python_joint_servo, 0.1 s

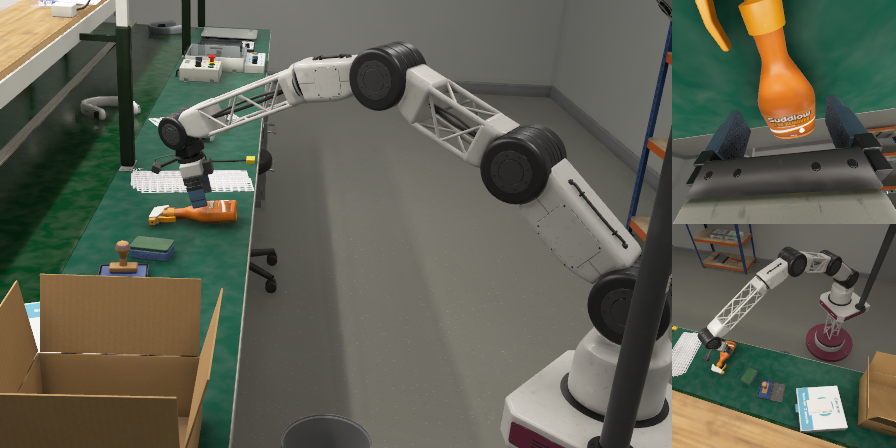R joints -10 51 10 56 -9 76 149, 1131 159 74, -19 -18 -97, 69 -72 0, 94. Camera -471 1486 890, 60 -70 -39, -74 -67 6
arm.servo_j([-0.167, 0.894, 0.174, 0.971, -0.150, 1.323, 2.597])
arm.gripper.move(0.094)

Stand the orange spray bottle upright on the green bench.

arm.servo_j([-0.164, 0.908, 0.186, 0.973, -0.154, 1.296, 2.588])
